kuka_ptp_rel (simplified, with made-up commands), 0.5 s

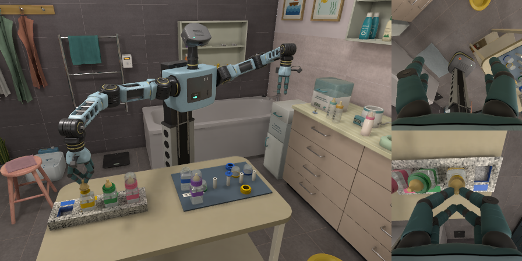R joints 70 101 -80 56 -81 84 -108, 241 -745 172, 0 0 -100, -45 -89 0, 6, tips 19 -11 131, 19 11 131, -19 6 130, -19 -6 130. L joints 130 70 -106 99 -73 110 -29, 428 363 369, 0 0 -100, 52 -86 0, 112, tips 19 66 131, 19 -66 131, -19 -66 131, -19 66 131. Torso joints 721. Base. Camera 1149 -941 757, -68 60 -42, 66 75 0

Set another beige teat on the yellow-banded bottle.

R: PTP_REL {A1 -0.76, A2 -0.32, A3 -1.69, A4 -0.27, A5 1.47, A6 -1.96, A7 -0.30}
R: GRIP(0.0)
